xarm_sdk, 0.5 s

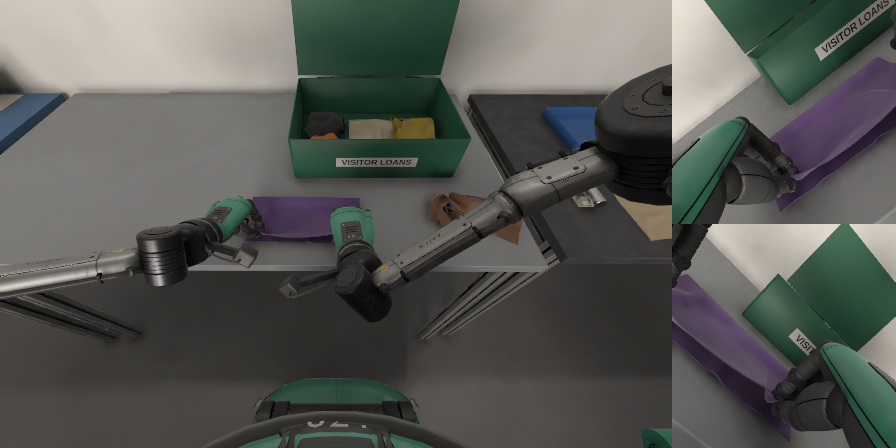R 448 -16 25, 48 -4 -88, 87 13 47, 0, tips 14 41 125, 22 51 126, 4 51 125, -13 49 122, -28 51 109. L 453 170 23, 27 -14 -95, -94 15 -29, 0, tips 13 -41 126, 22 -51 126, 4 -50 126, -13 -49 122, -28 -51 109. Base. Head 0 46. Camera 139 0 473, 59 0 -81, 0 -100 0
right.set_servo_cartesian([447.6, -15.9, 24.6, 152.0, 5.8, 95.4])
right.set_gripper_position(0)
right.move_thumb(13.8, 41.2, 125.0)
right.move_index(21.8, 50.8, 125.7)
right.move_middle(4.0, 51.2, 125.3)
right.move_ring(-12.6, 49.1, 121.9)
right.move_little(-27.6, 51.2, 109.4)
left.set_servo_cartesian([453.3, 170.0, 22.7, -163.0, -5.1, -100.8])
left.set_gripper_position(0)
left.move_thumb(13.3, -40.8, 125.7)
left.move_index(22.2, -50.7, 125.7)
left.move_middle(3.8, -50.4, 125.7)
left.move_ring(-12.7, -49.0, 121.9)
left.move_little(-27.7, -50.6, 109.5)
base.move(0.0, 0.0, 0.0)
head.move(0.0, 45.7)

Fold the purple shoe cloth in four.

right.set_servo_cartesian([442.8, -16.4, 37.2, 154.5, 4.5, 96.4])
right.set_gripper_position(110)
right.move_thumb(14.8, 31.2, 124.0)
right.move_index(20.9, 62.3, 125.2)
right.move_middle(4.0, 62.6, 125.3)
right.move_ring(-12.7, 63.1, 121.9)
right.move_little(-26.7, 63.7, 109.4)
left.set_servo_cartesian([448.3, 170.4, 32.9, -164.9, -5.0, -100.6])
left.set_gripper_position(85)
left.move_thumb(16.3, -32.2, 122.7)
left.move_index(20.4, -62.0, 123.4)
left.move_middle(3.8, -60.8, 125.1)
left.move_ring(-12.7, -60.6, 121.7)
left.move_little(-29.0, -63.0, 109.5)
base.move(0.1, 0.0, 0.0)
head.move(0.0, 45.6)
